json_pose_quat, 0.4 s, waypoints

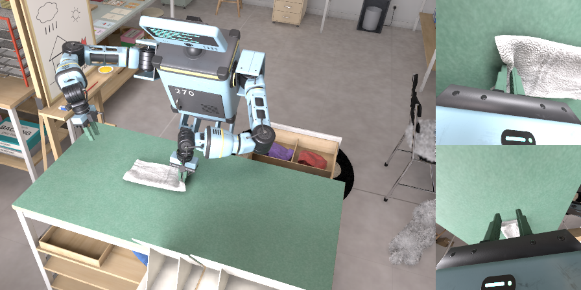R 480 -333 941, 1 27 -96, -100 3 0, 32. L 492 73 817, 1 -9 -100, 0 -100 9, 8. Base. Camera 1673 529 2019, -76 -20 -63, -28 96 4
{"right": {"position": [0.480, -0.333, 0.941], "rotation": [0.097, -0.692, 0.709, 0.095], "gripper": 0.032}, "left": {"position": [0.492, 0.073, 0.817], "rotation": [0.045, 0.999, 0.000, 0.007], "gripper": 0.008}, "base": [0.000, 0.000, 0.000]}

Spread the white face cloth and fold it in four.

{"right": {"position": [0.481, -0.333, 0.941]}, "left": {"position": [0.491, 0.065, 0.848], "rotation": [0.025, 1.000, 0.001, 0.004], "gripper": 0.006}}
